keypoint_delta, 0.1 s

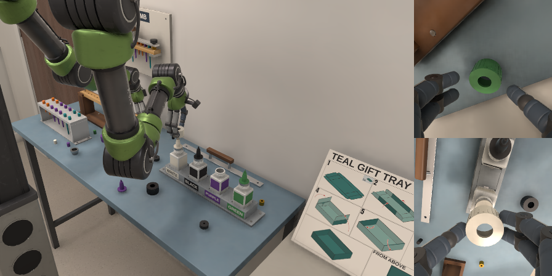R -86 604 1095, 0 100 0, -38 0 -93, 36, tips 0 -26 145, 12 27 147, -12 26 147. L -268 756 1464, 27 95 -14, -9 17 98, 57, tips 0 38 146, 12 -36 147, -12 -36 147. Base. Camera 804, 1 50 86, 100 -3 0

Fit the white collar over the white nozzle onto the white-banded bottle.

R502526502492500484503499511t500506499i500496499m500494499 L500500500500501505500499496t500500500i500500500m500500500 B500500500
